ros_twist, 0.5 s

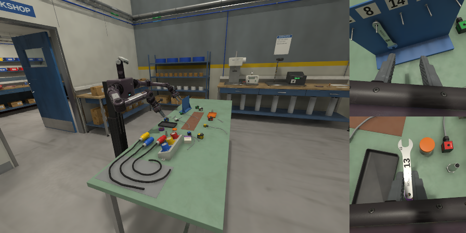R 553 -178 153, 57 6 -82, 10 -100 0, 13. L 611 504 146, 67 -25 -70, -54 -81 -22, 42. Base. Camera 930 -1501 652, -18 92 -35, 98 18 -4

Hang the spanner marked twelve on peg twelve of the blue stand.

right_twist: {linear: {x: 0.001, y: 0.000, z: -0.001}, angular: {x: 0.00, y: 0.00, z: 0.00}}
right_gripper: {position: 0.000}
left_twist: {linear: {x: -0.056, y: -0.120, z: 0.000}, angular: {x: 0.93, y: -0.28, z: -1.47}}
left_gripper: {position: 0.042}
cmd_vel: {linear: {x: 0.000, y: 0.000}, angular: {z: 0.000}}
